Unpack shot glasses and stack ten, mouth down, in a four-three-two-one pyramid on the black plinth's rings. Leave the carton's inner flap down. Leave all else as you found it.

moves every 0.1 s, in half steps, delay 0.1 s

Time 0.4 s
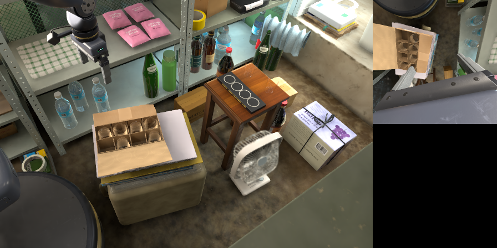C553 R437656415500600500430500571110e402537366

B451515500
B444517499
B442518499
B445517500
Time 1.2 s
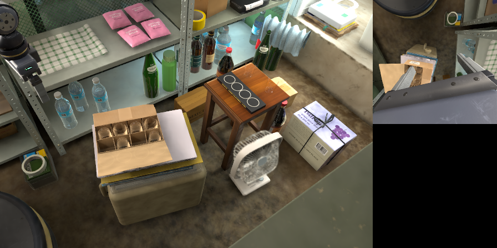C553 R396655394500600501430500572110e360537344

hold
R502502501
hold
hold
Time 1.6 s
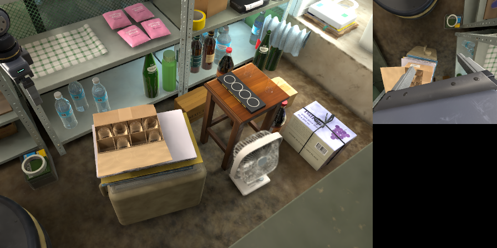C553 R394656393500600500430500572110e359537343

hold
R501504498
R501514498e500516500
R501526498e499530497
R498536499e498540499
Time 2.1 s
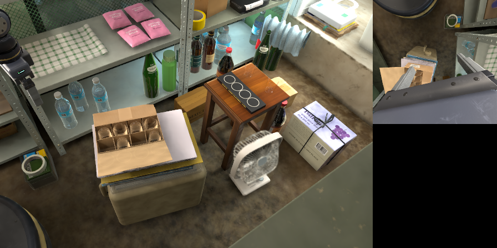C553 R394657393500600500430500572110e359538344

R500546500e501544503
R501554498e504548506
R501548498e503544503
R499540497e500540500
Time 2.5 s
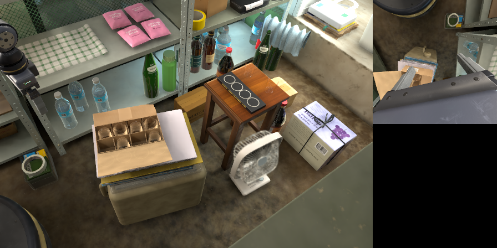C553 R394668393500600500430500572110e359548344

R498538499e498540499
R500538500e498540499
R501540498e500542500
R501538498e500540500
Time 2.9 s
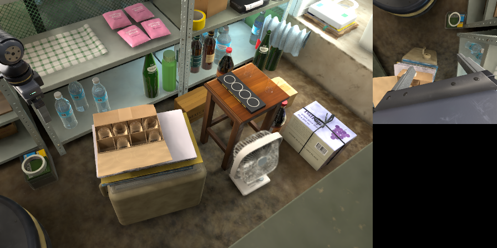C553 R394678393500600500430500572110e359559344

R499538497e500540500
R498538499e498540499
R500540500e500540500
R500542500e500542500
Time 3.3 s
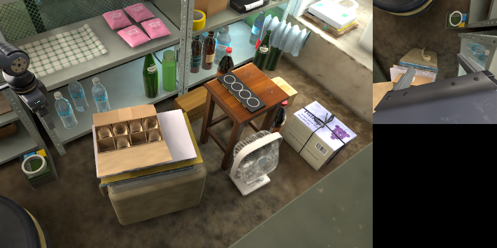C553 R394687393500600500430500572110e359568344

R501540498e500542500
R501534498e497538497
R501524498e496534494
R500510500e496518494
